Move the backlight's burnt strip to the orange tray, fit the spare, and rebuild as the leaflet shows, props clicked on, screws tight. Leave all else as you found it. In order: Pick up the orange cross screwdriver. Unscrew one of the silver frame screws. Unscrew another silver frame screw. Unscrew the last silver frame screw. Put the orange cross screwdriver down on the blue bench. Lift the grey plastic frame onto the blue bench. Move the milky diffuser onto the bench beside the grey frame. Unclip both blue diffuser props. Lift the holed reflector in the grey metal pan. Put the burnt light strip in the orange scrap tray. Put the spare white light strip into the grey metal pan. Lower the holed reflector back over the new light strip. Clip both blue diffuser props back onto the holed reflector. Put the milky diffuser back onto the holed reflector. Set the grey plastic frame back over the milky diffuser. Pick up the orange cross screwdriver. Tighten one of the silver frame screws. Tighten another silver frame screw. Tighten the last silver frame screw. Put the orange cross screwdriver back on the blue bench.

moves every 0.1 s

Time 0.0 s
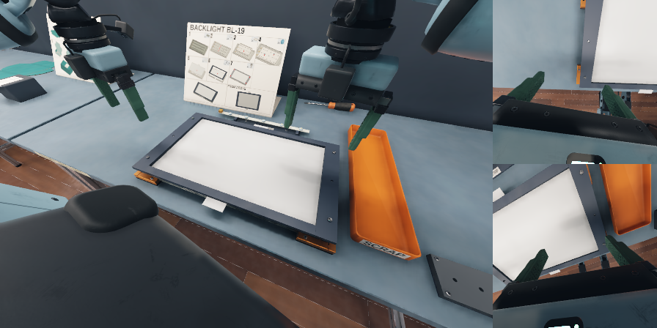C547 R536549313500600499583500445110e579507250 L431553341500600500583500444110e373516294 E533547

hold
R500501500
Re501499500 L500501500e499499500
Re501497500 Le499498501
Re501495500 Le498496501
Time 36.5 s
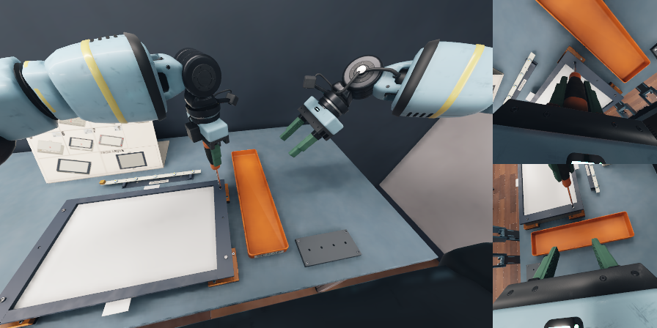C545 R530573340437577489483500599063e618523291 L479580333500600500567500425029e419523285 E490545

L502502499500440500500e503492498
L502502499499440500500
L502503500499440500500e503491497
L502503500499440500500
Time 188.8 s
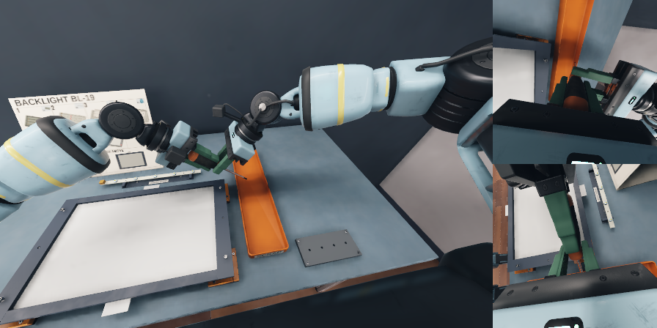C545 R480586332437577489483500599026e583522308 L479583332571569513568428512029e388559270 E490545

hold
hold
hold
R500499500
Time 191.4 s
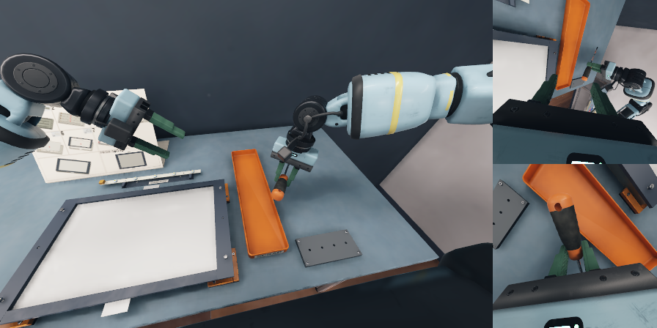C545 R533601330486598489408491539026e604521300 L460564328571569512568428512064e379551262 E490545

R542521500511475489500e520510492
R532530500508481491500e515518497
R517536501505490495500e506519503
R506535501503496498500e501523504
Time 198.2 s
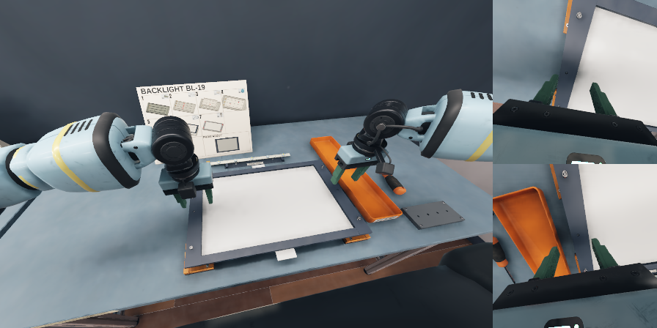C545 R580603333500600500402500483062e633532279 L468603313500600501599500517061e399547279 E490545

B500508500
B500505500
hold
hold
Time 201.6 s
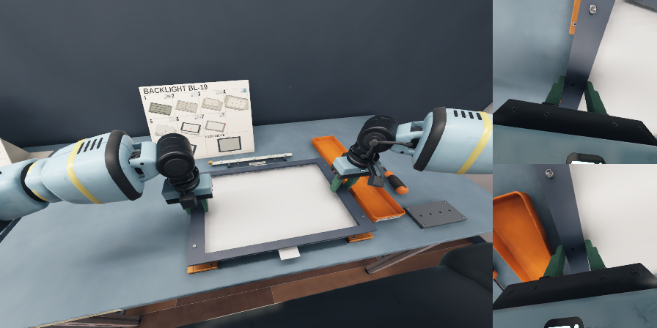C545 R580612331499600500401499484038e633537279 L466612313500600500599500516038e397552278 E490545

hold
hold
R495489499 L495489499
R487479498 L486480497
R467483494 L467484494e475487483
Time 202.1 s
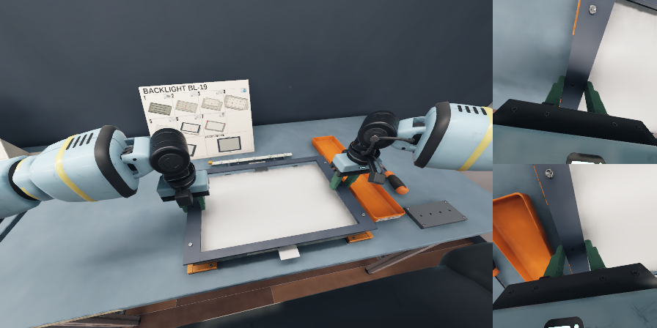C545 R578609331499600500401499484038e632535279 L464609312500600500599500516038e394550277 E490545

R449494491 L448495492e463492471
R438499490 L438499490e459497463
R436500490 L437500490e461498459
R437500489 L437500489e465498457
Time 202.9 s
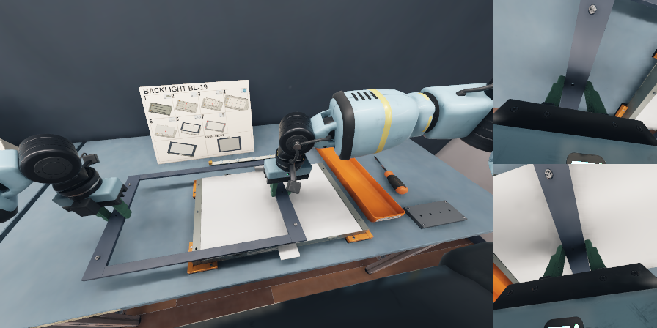C545 R525606323500600500401500485038e597528305 L411607304501600500599499515038e365547242 E490545

R436501488e442500517 L438500490e486499463
R437499489e441501513 L438499491e489498465
R437499489e441502508 L439500491
R437499489499499501500e440505504 L438499491
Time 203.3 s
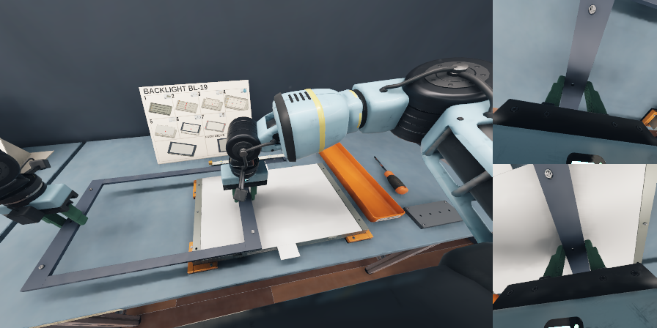C545 R498606319501600500401501485038e571528312 L384607300500600500599500515038e360547226 E490545

R437500489e439505499 L438499491
R436500489e441508495 L438500491
R436499489e440509490 L438500491501499500500
R437500488 L439501492
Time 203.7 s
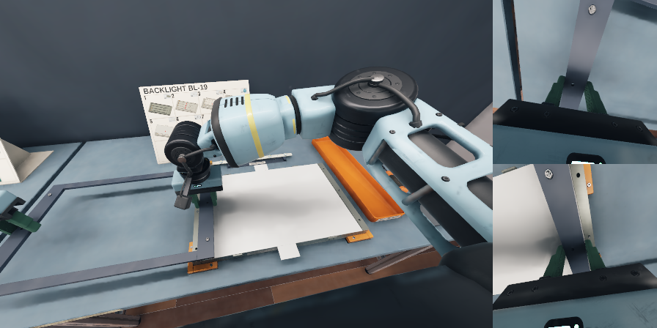C545 R474606315501600499401501485038e544531309 L360607295500600500599500515038e359546218 E490545

R440502490 L442502493
R454517492 L456516495
R468529495e469528487 L471529498
R484534498e485532494 L487534501
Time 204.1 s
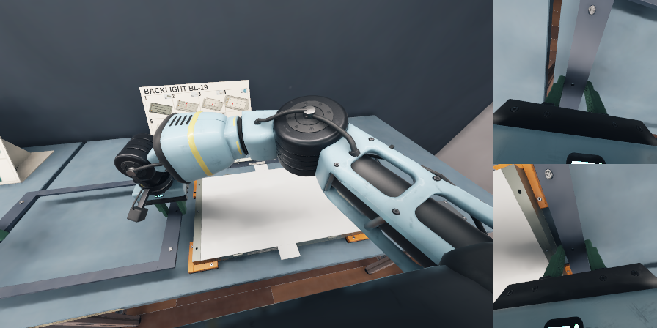C545 R450613311501600500401501486038e524540302 L336614292500600500599500514038e359548219 E490545

R495532500 L498532502
R500524501 L503525503500498500500
R500516500 L503516503
R500508500 L502509503
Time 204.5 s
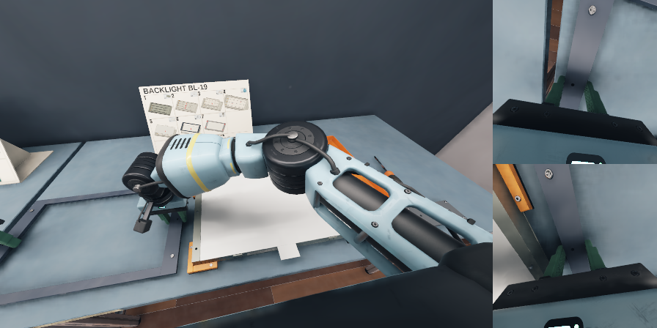C545 R449623311501600500401501485038e522548301 L334624291500600500599500514038e359551220 E490545

R500503500
hold
hold
R500500500500498501532 L503500502500498500532
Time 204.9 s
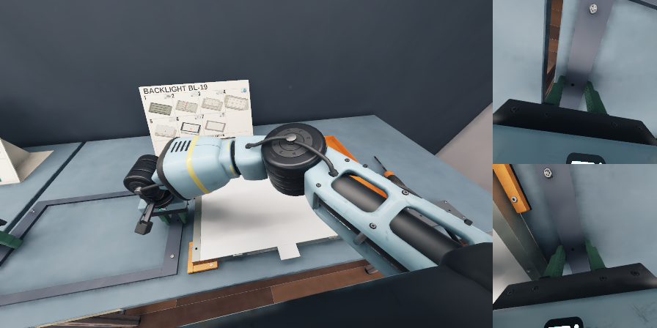C545 R449624311501600500401501486038e522549301 L334625291500600500599500514038e359551221 E490545

hold
hold
R502500502500500500500
hold
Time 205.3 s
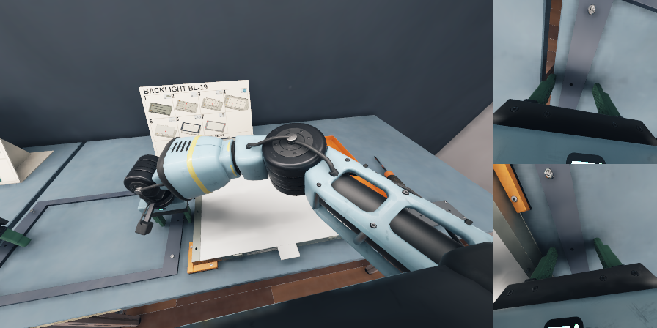C545 R449624310500600500401500484070e522549301 L335625292500600500599500516070e359551221 E490545

hold
hold
R500493500 L500491500
R500480500 L500478500
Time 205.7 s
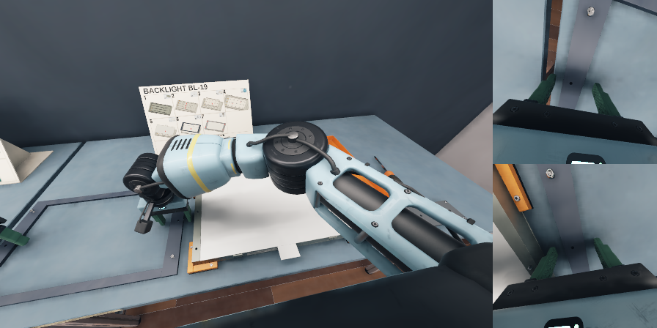C545 R449623311500600500401500484070e522548301 L335623292500600500599500516070e359551220 E490545

R503466502 L505463500
R507455505 L512453499
R519462514 L529461499
R535481527 L550482499499500500500e499494489
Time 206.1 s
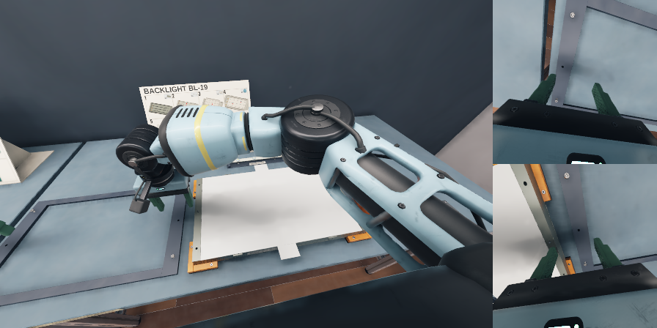C545 R455606315500600500401500484070e528538304 L344606292500600501599500516070e359547217 E490545

R546496535 L562498499e499496493
R549500538 L566501499
R549501537 L566501498
R548500537 L566501497
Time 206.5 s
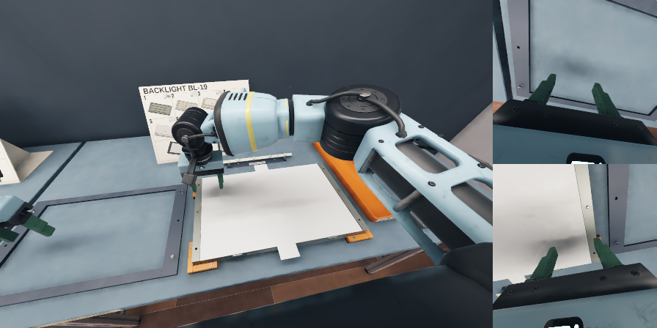C545 R476606331500600500401500484070e547537311 L372606291499600500599501516070e358546215 E490545

R548501537 L567502498
R548501537 L567502498
R548500537 L567502498e505500528
R549500537 L566501498e508498535
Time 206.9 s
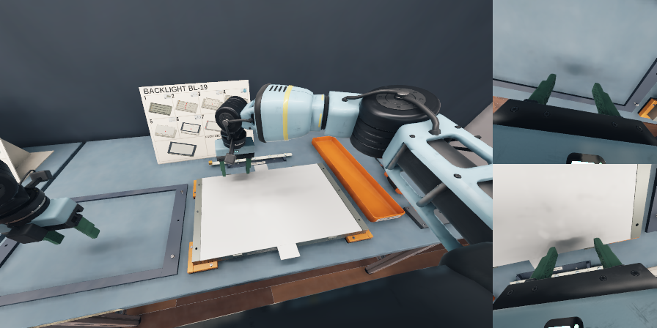C545 R494606345500600500401500484070e563538313 L398606290500600500599500516070e360547223 E490545

R547500536 L566500498500500500500e509500538
R544501534 L566501497e514502544
R536500528 L566501498e518502548
R526500520 L566501497e525503552
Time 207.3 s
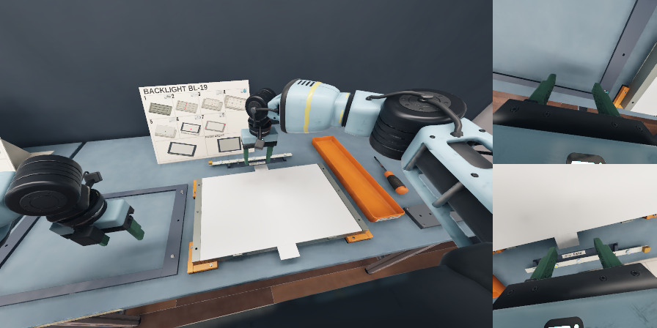C545 R514606360500600499401500484070e573539313 L430606289499600500599501516070e366547242 E490545

R515500511 L566500497e530504553
R506499505 L565500497e536503553
L565501497e543503552
L565500497e548503549
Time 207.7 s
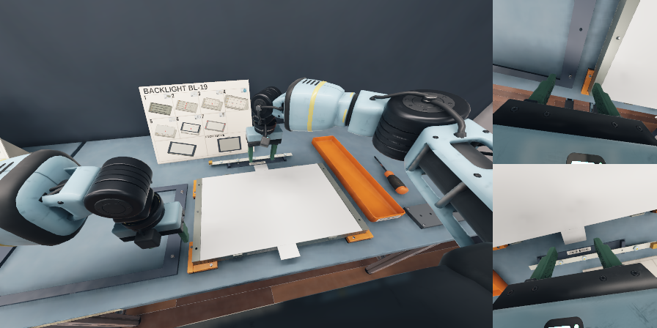C545 R517606362500600499401500484070e575539313 L459606288499600500599501516070e382549266 E490545

L566500497e554503545
L565500497e558503540
L565500497e560502534
L565500496
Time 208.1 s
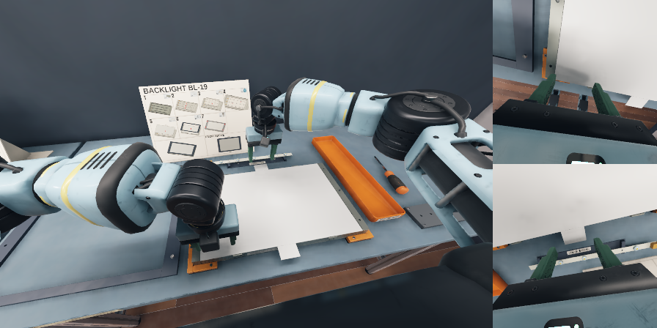C545 R517606362500600499401500484070e575539313 L487606286499600500599501516070e407549284 E490545

L566500496
L566500496
L563500496
L561500496
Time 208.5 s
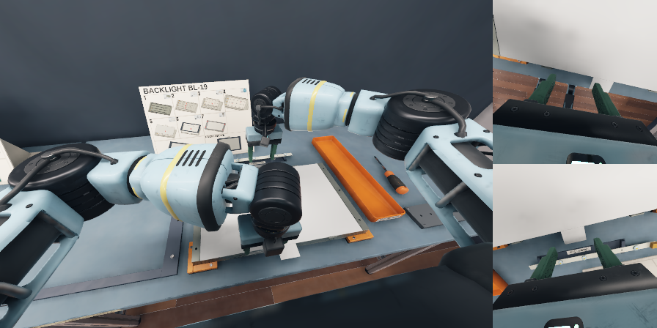C545 R517606362500600500401500484070e575539313 L515606285499600500599501516070e436551291 E490545

L551501497e549499500
L537501498e535498498
L521500499e519499498
hold
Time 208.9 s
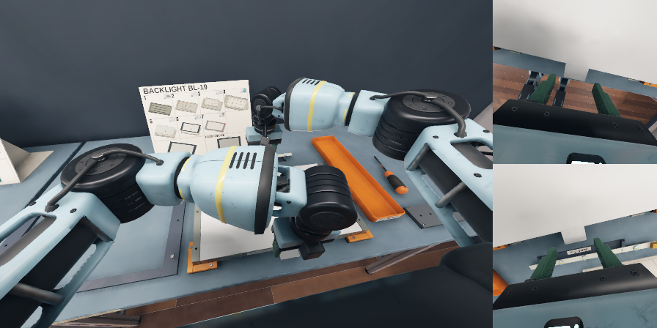C545 R517606362500600500401500484070e574539313 L529606284499600500599501516070e452551291 E490545

hold
hold
hold
R500501500 L501501500
R500508500501500500500 L500508500499501500500
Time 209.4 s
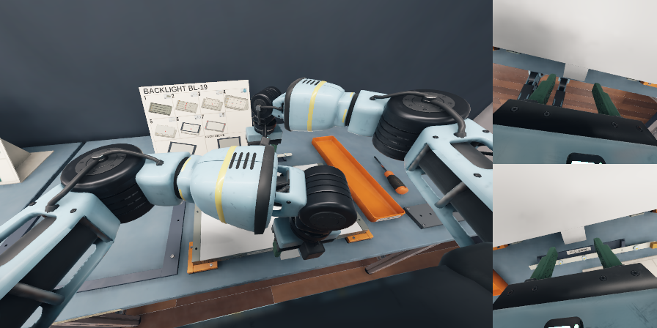C545 R517606362500600500401500484070e575539313 L529606284500600501599500516070e453551290 E490545

R499515500 L499516499
R500519500 L499520499
R500518500 L500520499
R500515500 L500516500
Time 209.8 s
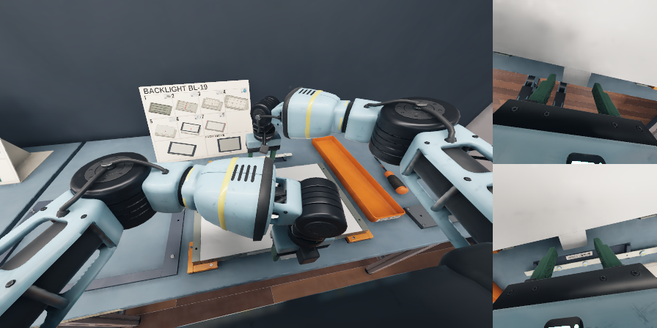C545 R517614362500600500401500484070e574543313 L529614283500600500599500515070e453555290 E490545

R500511500 L500512500
R500506500
L500502500
hold
hold
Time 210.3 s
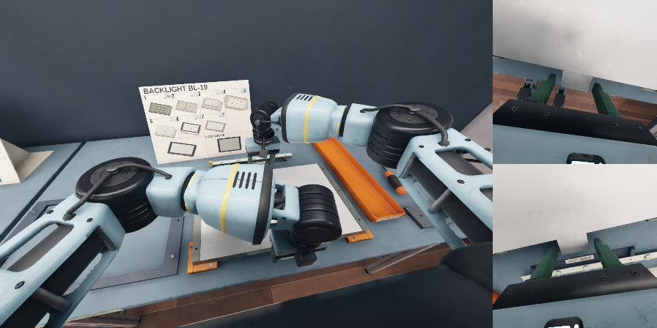C545 R517617362500600500401500484070e574545313 L529617283500600500599500515070e453557290 E490545

hold
R500500500500500500460 L500500500500500500460
R500500500500500500460 L500500500500500500460
R500500500500500500460 L500500500500500500460
L500500500500500500460
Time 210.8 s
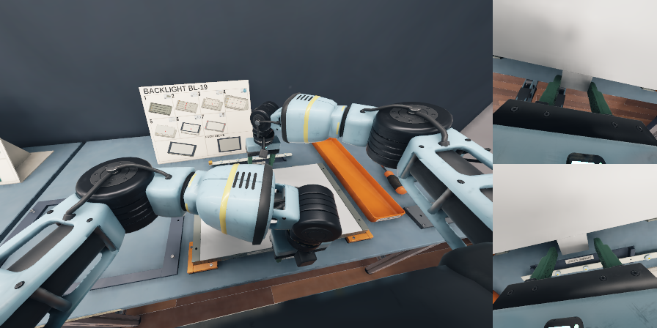C545 R517617362500600500401500484066e574545313 L529617283500600500599500515050e452557290 E490545

L500500500500500500490
R500500500500500500460 L500500500500500500490
R500500500500500500490 L500500500500500500490
R500500500500500500490
R500500500500500500490
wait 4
R496488500 L496488500
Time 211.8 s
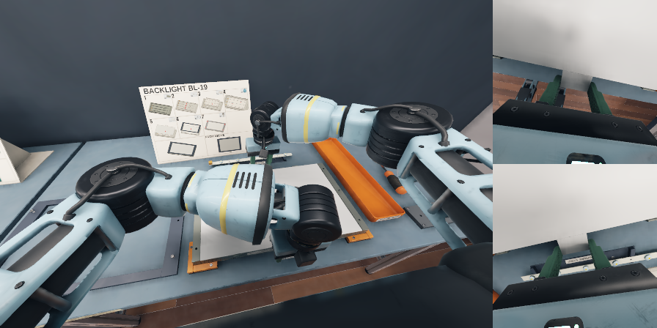C545 R517617362500600500401500484050e574545313 L529617283500600500599500515050e453557290 E490545

R489478498 L489478498
R471480495 L471481496e472487504
R455492491 L455492492e456494502
R446498491 L447497492e448497499
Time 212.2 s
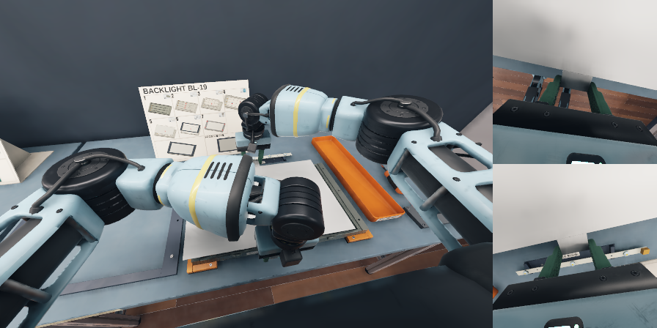C545 R505610360500600500401500484050e565542313 L518611281500600500599500515050e441553291 E490545

R447499491 L448499493e449498496
R458501492 L458500494e458498495
R470500494 L470500496
R485499497 L485500499
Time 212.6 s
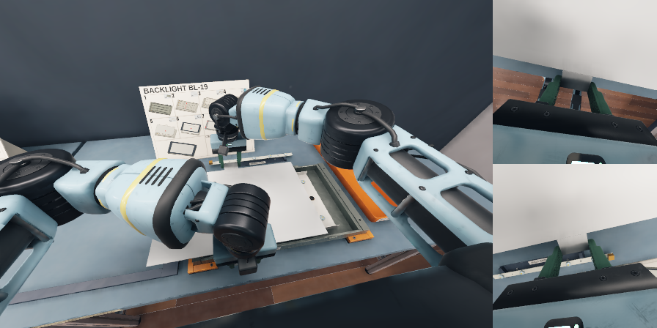C545 R489610357500600500401500484050e548543311 L501610278500600500599500515050e424552289 E490545

R495500498 L495500500
hold
hold
hold
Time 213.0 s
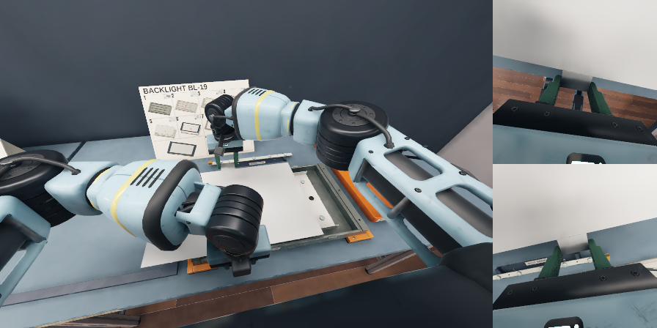C545 R486610357500600500401500484050e547543311 L498610278500600500599500515050e422552289 E490545

B500502500
B500505500
B500508500
B500511500
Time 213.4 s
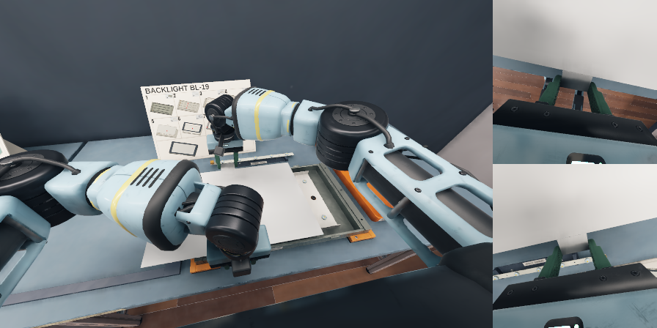C545 R486610357500600500401500484050e547543311 L498610278500600500599500515050e422552289 E490545

B500515500
B500518500
B500520499
B501523499
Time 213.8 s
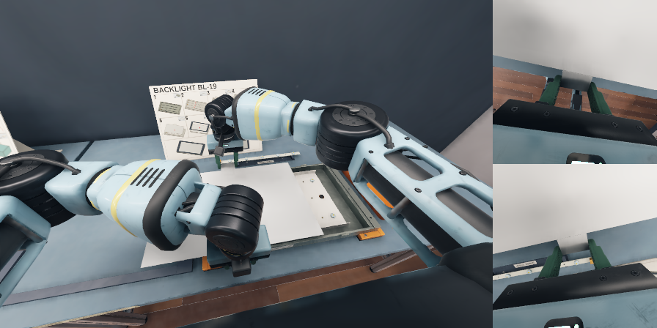C545 R486610357500600500401500484050e548544311 L498610278500600500599500515050e423552289 E490545

B501526500
B500528500
B500530499
B500532499
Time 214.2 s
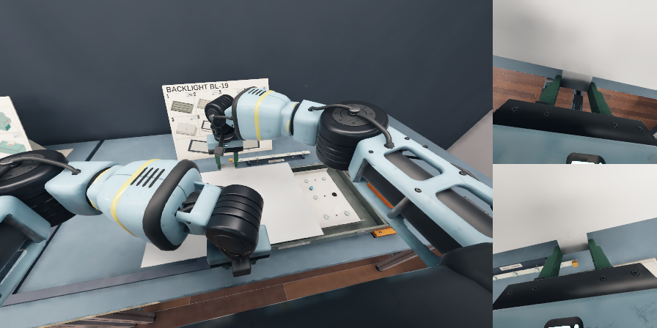C545 R486610357500600500401500484050e548544312 L498610278500600500599500515050e424552289 E490545

B500534500
L500500502 B500536500
B501537499
B501538499
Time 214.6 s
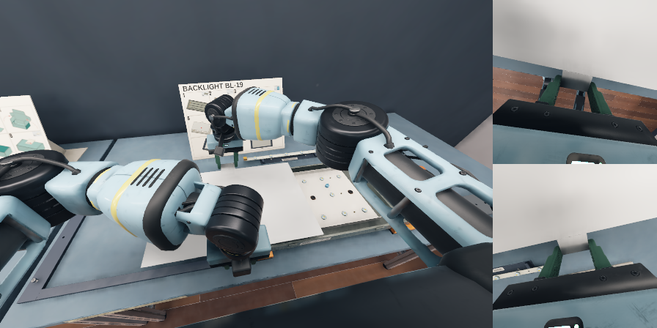C545 R486610357500600500401500484050e549544312 L498610278500600500599500515050e424552289 E490545

B500538500
B500539500
B500539499
B501539499
